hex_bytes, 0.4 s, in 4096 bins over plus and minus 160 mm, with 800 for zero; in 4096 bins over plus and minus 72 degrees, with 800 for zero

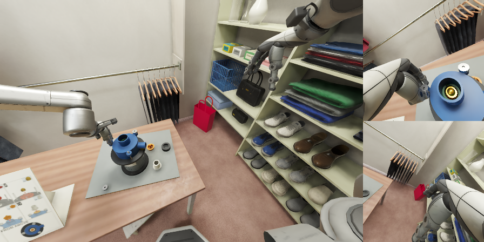R 260 172 399, 0 100 0, -13 0 99, 104, tips 9 -10 133, 25 112 135, 7 113 135, -11 113 131. L -350 469 368, 7 100 0, 57 -4 -82, 15, tips 16 -36 134, 25 -65 135, 7 -68 135, -12 -47 60. Base. Camera 699, 0 68 73, 100 0 0

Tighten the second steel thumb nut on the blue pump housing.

80A7FF7FD8008008000008008008008008008008008008008008008007F68077FB802803B39FEC7EE88983980C7B78108067BC81D8008008007FF7FE7FF
